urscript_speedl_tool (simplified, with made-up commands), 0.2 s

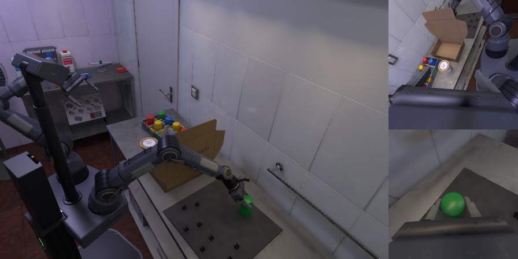R 331 986 812, 67 73 -13, -19 0 -98, 54. L -522 612 1146, 74 66 -16, -52 40 -76, 110. Base. Camera 1982, 3 57 82, 100 -6 0

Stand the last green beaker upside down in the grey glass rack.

right: speedl(in_tool([0.012, 0.000, -0.012, 0.00, 0.00, 0.00]), a=5)
right: rq_move(137)
left: speedl(in_tool([0.000, 0.000, 0.000, 0.00, 0.00, 0.00]), a=5)
left: rq_move(0)
set_base([0.000, 0.000, 0.00])
